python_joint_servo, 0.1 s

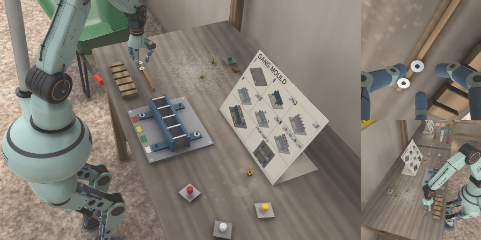R joints -27 24 108 -7 41 -141, 402 213 59, 0 -1 -100, -99 11 0, 46, tips 0 -31 146, 26 15 147, -27 16 146. Torso joints 256. Base. Camera -124 -1120 1076, 35 62 -70, 87 -49 0
arm.servo_j([-0.475, 0.416, 1.878, -0.119, 0.719, -2.468])
arm.gripper.move(0.046)
arm.move_thumb(0.000, -0.031, 0.146)
arm.move_index(0.026, 0.015, 0.147)
arm.move_middle(-0.027, 0.016, 0.146)
torso.move(0.256)
base.move(0.000, 0.000, 0.000)

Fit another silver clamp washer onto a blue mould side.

arm.servo_j([-0.473, 0.417, 1.876, -0.117, 0.721, -2.384])
arm.gripper.move(0.045)
arm.move_thumb(0.000, -0.030, 0.147)
